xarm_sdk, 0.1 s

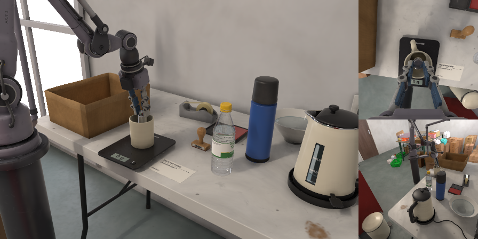R 313 239 142, 15 21 -97, 80 -60 -1, 24. Camera 314 -720 535, 11 91 -41, 99 -12 1
arm.set_servo_cartesian([313.4, 239.4, 142.3, -179.5, -14.7, 52.8])
arm.set_gripper_position(189)

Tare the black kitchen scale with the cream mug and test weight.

arm.set_servo_cartesian([314.8, 241.2, 118.7, -179.5, -14.6, 52.8])
arm.set_gripper_position(99)
